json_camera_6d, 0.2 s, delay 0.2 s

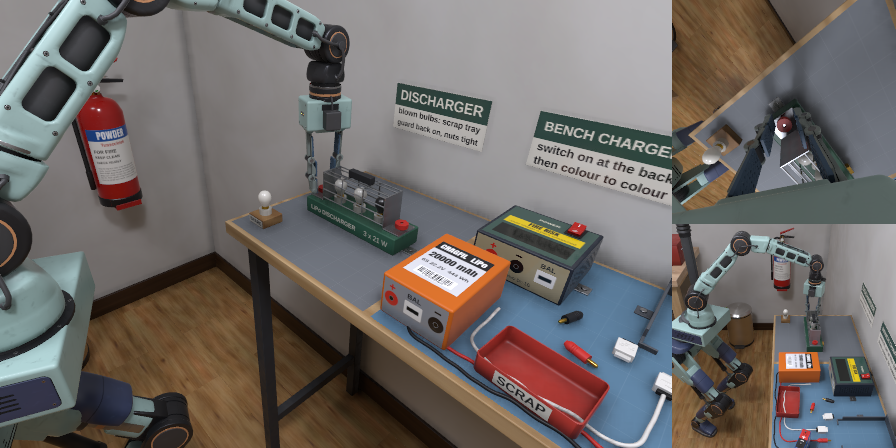R -28 -94 892, -3 87 49, 93 -16 34, 34. Base. Camera 417, 3 -87 -49
{"arm": {"position": [-0.028, -0.094, 0.892], "rotation": [-0.375, -0.464, 0.803, 0.926, -0.157, 0.342], "gripper": 0.034}, "base": [0.000, 0.000, 0.000]}

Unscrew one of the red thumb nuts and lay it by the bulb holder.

{"arm": {"position": [-0.028, -0.097, 0.890], "rotation": [-0.375, -0.456, 0.807, 0.926, -0.156, 0.343], "gripper": 0.015}, "base": [0.000, 0.000, 0.000]}
